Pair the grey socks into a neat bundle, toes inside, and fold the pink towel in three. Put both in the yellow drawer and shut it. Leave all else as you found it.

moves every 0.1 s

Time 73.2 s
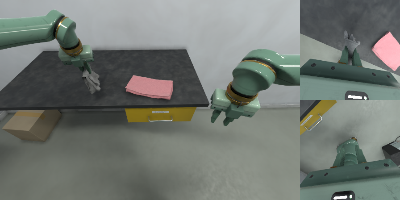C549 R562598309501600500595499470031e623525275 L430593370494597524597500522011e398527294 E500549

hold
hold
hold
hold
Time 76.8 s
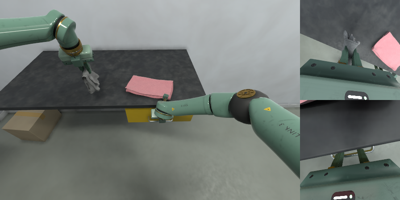C549 R516659355499590544600500502039e567568302 L430593370494597524597500522011e398527294 E500549

R500510500
R500509500
R500506500
hold
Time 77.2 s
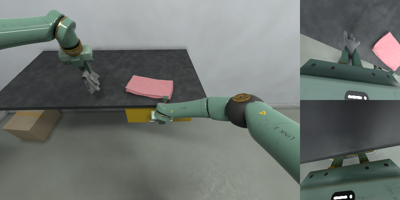C549 R516663356499590544600500502039e565571301 L430593370494597524597500522011e398527294 E500549

hold
R501499487499500500500
R501499474497501500500
R501500462495501500500
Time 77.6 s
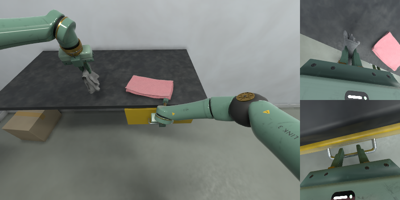C549 R516663349499591542600500502040e568570300 L430593370494597524597500522011e398527293 E500549

R501501457494501500500e512494501
R501501451494500500500e511494501
R501501447493500500500
R501501445492500500500
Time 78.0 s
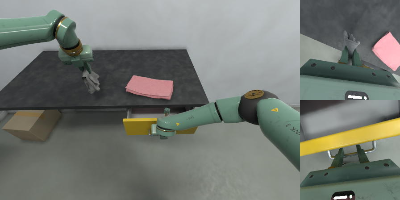C549 R516663330499594534600500502040e573568301 L430593370494597524597500522011e398527294 E500549

R500501445492501500500
R500501445493501500500
R500500444493500500500e504502498
R501500445493500500500e502503499
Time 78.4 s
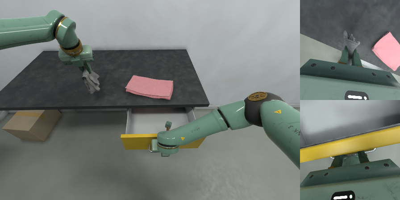C549 R516663311499596526600500502040e576569300 L430593370494597524597500522011e398527294 E500549

R501500448493500500500e500505498
R501500453493500500500
R500500458494500500500
R500500462496501500500
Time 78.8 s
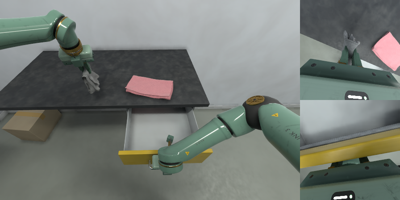C549 R517663290499598517600500502040e576571299 L430593370494597524597500522011e398527294 E500549

R500500466497501500500
R500500471497500500500e495505499
R500498476e491499502
R500492482e492494504
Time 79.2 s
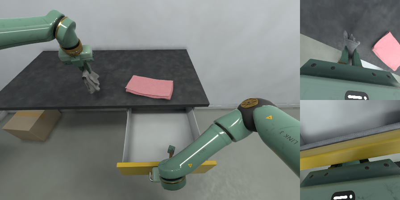C549 R517663280499599515600500502040e574573299 L430593370494597524597500522011e398527294 E500549

R501485488499500500500e496490505
R504477492496500500500e505484506
R510472494492501500500
R520469494488501500500
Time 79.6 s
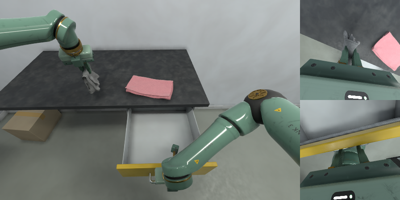C549 R520653275499600507600501501039e576567301 L430593370494597524597500522011e398527294 E500549

R531469494485500499500
R541470497484500499500
R548470500485500499500
R550468504487500500500
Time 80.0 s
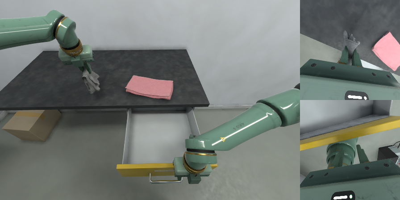C549 R537640274500599486600500502039e596554297 L430593370494597524597500522011e398527294 E500549

R549466508490500500500
R547463515e551466464
R544460522499500499500e546474459
R538462532506500499500e539477460
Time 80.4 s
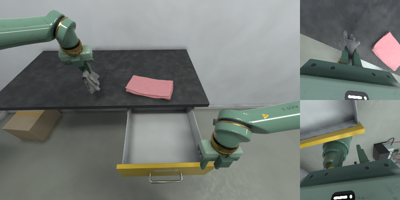C549 R556624281500598481600501502039e618540282 L430593370494597524597500522011e398527294 E500549

R531465541513500499500e528480466
R524469551520500500500e518483473
R520472557525500500500
R519473560527500499500
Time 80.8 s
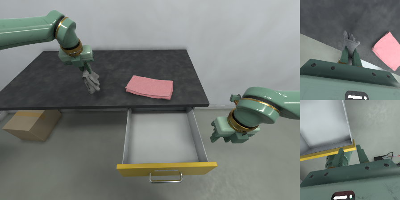C549 R565612302499599510600501502039e628534270 L430593370494597524597500522011e398527294 E500549

R517474556526500499500
R511482537517500500500
hold
hold
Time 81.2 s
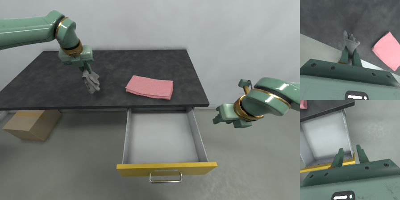C549 R569606314499596529600501502039e630533265 L430593370494597524597500522011e398527294 E500549

hold
L523502483497500499500
L546505467495500498500
L558506459494500499500
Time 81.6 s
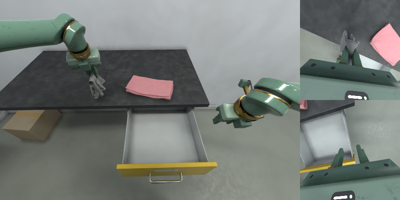C549 R569606314499596529600500502039e630533265 L439594364495598521597500522011e399526294 E500549

L558506458493500498500
L557507458492500498500
L556507458492499498500
L557507458493499498500
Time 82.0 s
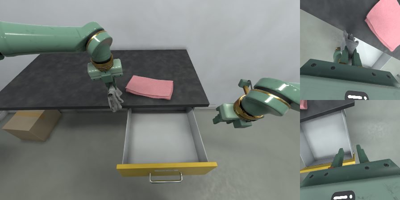C549 R569606314499596529600500502039e630533265 L465597344497599511597500524011e406526298 E500549

L557507458493500498500
L557507458493500498500
L557506458493500498500
L557507458493500497500
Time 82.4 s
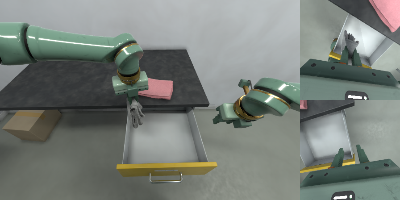C549 R569606314499596529600500502039e630533265 L488600327499600501597501524011e419528304 E500549

L556507459493500497500
L556507459493499498500
L556507460494499498500
L552513464495500498500
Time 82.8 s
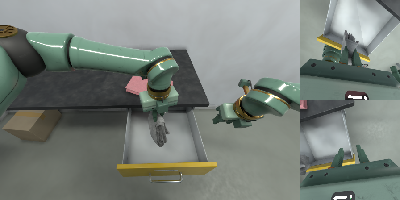C549 R569606314499596529600500502039e630533265 L511603310501600492597501525011e437533307 E500549

L546520471495500498500
L537532482
L530542491
R500500500 L523549498500500499500
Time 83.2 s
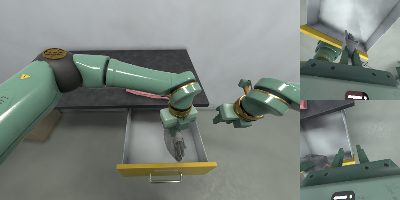C549 R569606314499596529600500502039e630533265 L525615303502599488597501525011e452543307 E500549

L519553501
L514554501
L508553502
L501550502502500498500
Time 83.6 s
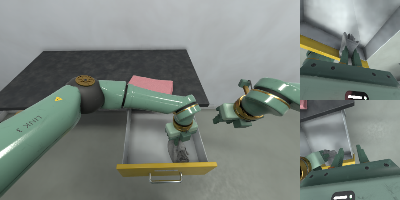C549 R569606315499596529600500502039e630533265 L532639303503599487597500525011e461557303 E500549

L495548502502500497500
L490543501502500495500
L486538501503501492500
L482534500504501489500
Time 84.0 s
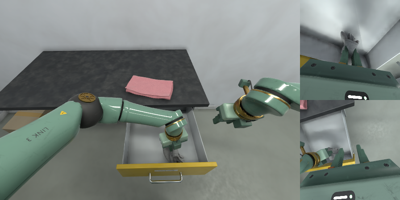C549 R569606315499596529600500502039e630533265 L529654303510599490597493525011e457569300 E500549

L479530500504500487500
L477526500504500486500
L476523499504500486500
L476520499504500487500
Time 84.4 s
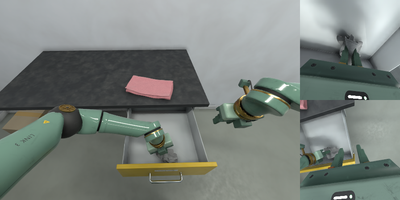C549 R569606315499596529600501502039e630533265 L519667303531595496593471524011e440579297 E500549

L477517499503500488500
L479515499503500489500
L481513499503500491500
L488508499502500494500
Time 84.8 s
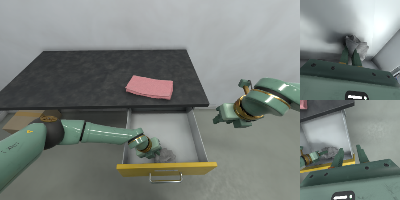C549 R569606315499596529600500502039e630533265 L511673303544590499588457523011e426585292 E500549

hold
hold
hold
R500499500500500500505 L497499500500500500534
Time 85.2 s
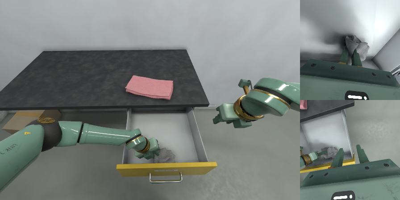C549 R569606315499596529600500502039e630533265 L510673303545589500587456523012e424586291 E500549

L494497499e496495503
L490493497
L487488497
L485480498
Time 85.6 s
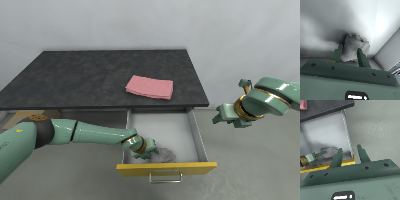C549 R569606315499596529600501502044e630533265 L506669302545589500587456523045e420583291 E500549

L486471501500501501500
L489461506502502505500
L492452511504503510500e498462520
L493446516507505516500e511450527
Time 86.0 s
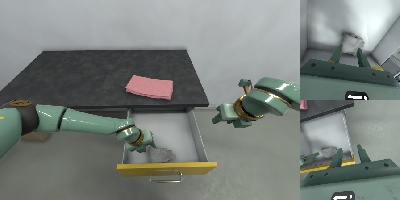C549 R569606315499596529600500502044e630533265 L501652305537593503591464518045e415572296 E500549

L493443520510507521500e523441529
L491443525513508522500e530437525
R499500500501500500500 L489446531516508521500e528440517
R496500505502501500500 L487453539518509515500
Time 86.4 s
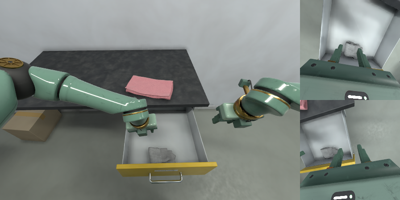C549 R569606315499595530600500502044e630533265 L497630317510597520599489502045e424548305 E500549

R491500513503502500500 L487461545520509509500
R484501526504503501500 L485469552522509501500
R478502538506504501500e478496533 L484474557522509496500
R472503549509506502500 L482480559519509494500
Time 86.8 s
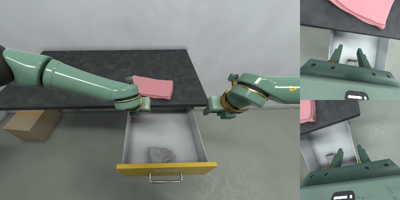C549 R563607325500594535600501498044e624532275 L491619336513589544599491488045e419537305 E500549

R467502557511507502500 L482486557515507495500e478501493
R464502561512507503500 L481492556511505496500e484503494
R465503561512507503500 L481497554507503498500
R466505558511507502500 L479501553
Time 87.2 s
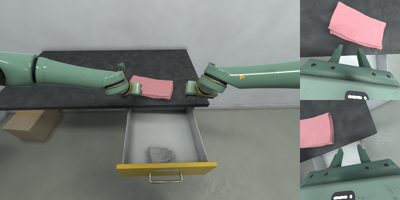C549 R547609352501587550599506487044e609535291 L483616362521580556597489479045e413539303 E500549

R468507555509506502500 L479502553
R470509551508504502500 L479503553501500499500
R473511547507504502500 L480504553
R475513545507503501500e458518516 L479503553
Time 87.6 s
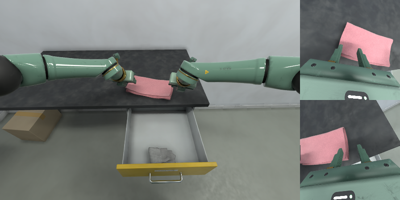C549 R535613373503581558598510480044e591543301 L475618384522580556597488479045e417543304 E500549

R477513541506503501500 L480503549501499500500
R485509525 L487502531
L495501512
hold
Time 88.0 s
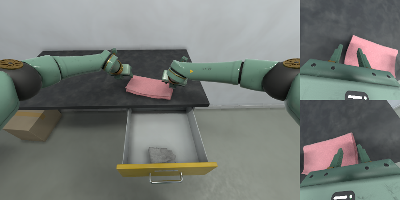C549 R530616382504579561597512479044e580548304 L471619395522580556597488479045e424549305 E500549

R501498499 L501499499501500500500
hold
hold
hold
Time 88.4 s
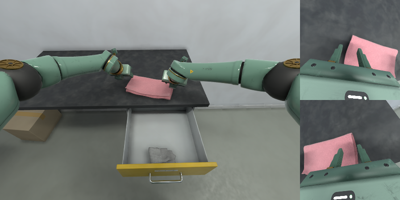C549 R530616382504579561597512479044e580548304 L471619395522579557597488479045e424549305 E500549

hold
L500499500
hold
hold
hold
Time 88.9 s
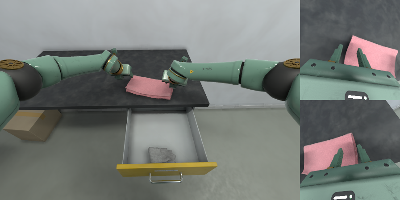C549 R530616382504579561597512479044e580548304 L471619395522579557597488479045e424549305 E500549

R499516499 L505515493
R498532499 L508530489
R498535499 L507533490
R499524499 L504523495
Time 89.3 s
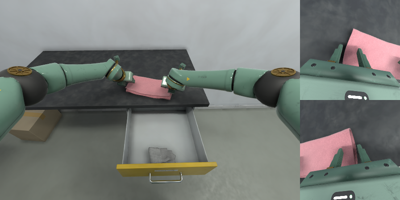C549 R530626382504579561597512479044e577554304 L473628392522579557597488479045e426554305 E500549

R500512498 L502512497
hold
hold
hold
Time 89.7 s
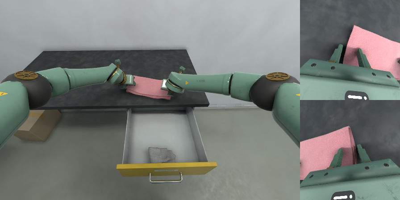C549 R530629382503579562597512479045e577556304 L474631392522579557597488479045e427556305 E500549

hold
hold
L500501500
hold
L500501500
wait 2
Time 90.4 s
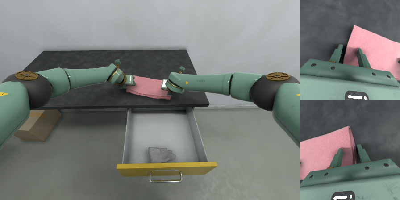C549 R530629382503579562597512479045e577556304 L474631392522579557597488479045e427556305 E500549

hold
R497502500500500499492 L502501499500500500492
R495502500 L504501499
R494502500499499500492 L505501499500500500492
R494502501499499500492 L506501499
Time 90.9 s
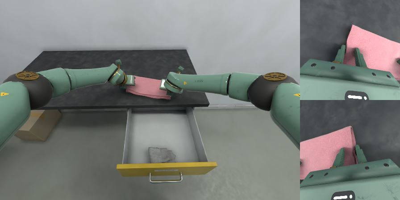C549 R528629383504578562597512479033e575557304 L475631392523579557597487479030e427556305 E500549

R494502501499500499492 L506502499500500501492
R494503500499500499492 L507502499
R494503501499500500492 L506502499500499500492e506497502
R495503501499500500492 L506502499
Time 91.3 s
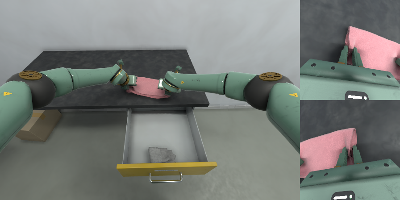C549 R526628383503579562597512479018e573557305 L477631392522579558597488480015e429555306 E500549

R497504500499500500492 L504503500499500500494
R498504500
R500504500499500499495 L501503500499500501496
L501503500500500501500
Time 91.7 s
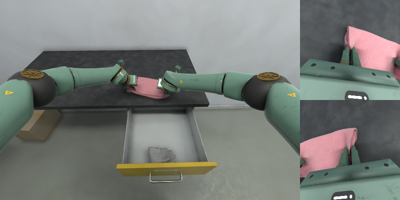C549 R525628384503579562597512479010e572557305 L478631392522579557597488480007e430555306 E500549

hold
R500504500499500500500
R500502499499500500496 L500501499499500500497
R501490497 L501488497
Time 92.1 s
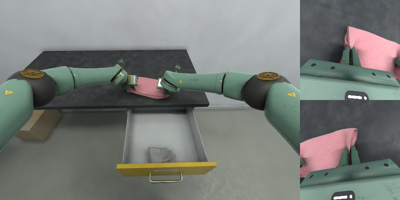C549 R524628383504579562597512479010e572557305 L478631391522579558597488480007e430555306 E500549

R501475494 L501475494
R501465491 L501466490500500500497
R501465487499499500496 L502466485
R505473480498498500500e520476498 L505473476499498500500
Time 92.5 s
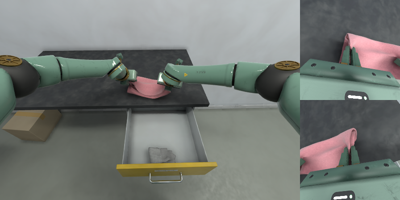C549 R525618380503579561597512480009e577548305 L478621388521579558597488480006e423545305 E500549

R509482473498496501500e527479495 L509482466497496500500
R514491464497494501500 L513491455496495500500
R516497457496493500500 L516496448496494500500
R517499455496492500500 L517499445496493500500e499486499
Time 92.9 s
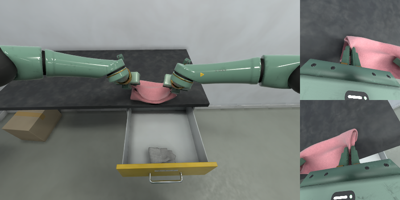C549 R529611368499581559598512486009e590541301 L482614373518581556598488486006e418537304 E500549

R517500454496492500500 L517500445496493500500
R517500454496492501500 L517500445496493501500
R516501454496493501500 L517501445496493501500
R514507456495494501500e527498482 L514506448495495500500e512496503
